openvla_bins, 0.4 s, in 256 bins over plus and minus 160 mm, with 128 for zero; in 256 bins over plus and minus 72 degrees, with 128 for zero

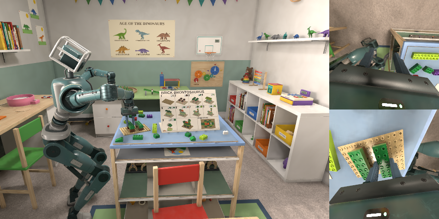R -241 102 1389, 0 95 31, -90 13 -41, 30. L -466 -99 1770, -1 95 31, 99 5 -12, 54. Base. Camera 584, 0 -95 -31

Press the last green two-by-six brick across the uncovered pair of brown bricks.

128 141 132 128 128 128 0 128 128 128 128 128 128 126 128 128 128
